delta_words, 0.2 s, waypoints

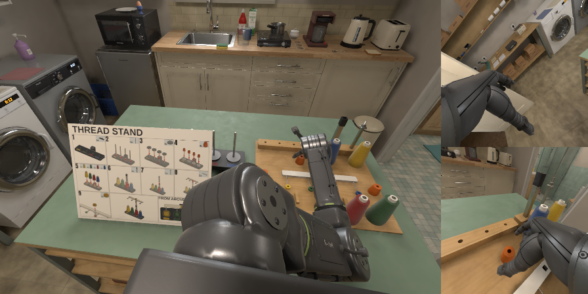R 320 555 579, -20 88 42, 90 0 44, 49, tips 13 -2 104, 13 81 105, 5 37 62, -8 34 55, -17 33 50. L -417 148 -172, 0 100 0, 99 0 -17, 81, tips 13 10 103, 18 -89 104, 3 -90 105, -11 -90 102, -24 -88 86. Base. Head -80 42. Camera 616, 0 67 74, 100 0 0

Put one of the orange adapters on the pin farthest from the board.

R left 1 down 1 away 1 open 1t500500500i500501500m500500500l500500500 L right 0 B500500500
